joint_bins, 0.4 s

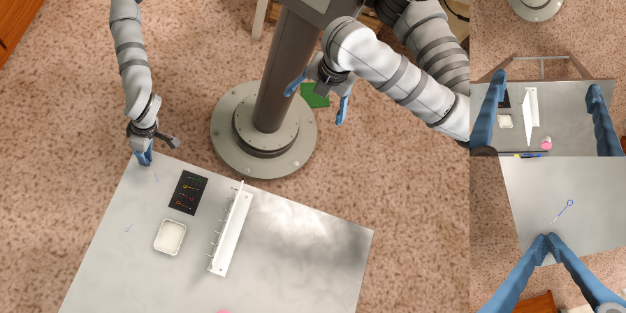R joints 69 24 -82 76 -141 87 -83, 648 -104 14, 22 8 -97, 91 34 23, 0. L joints 100 55 -72 130 -117 134 -144, 356 215 321, 0 0 -100, -11 99 0, 124. Camera 893 289 1243, -32 -15 -94, -59 80 8

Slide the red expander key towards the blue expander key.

127 137 127 143 126 130 134 0 128 128 128 128 128 128 128 255
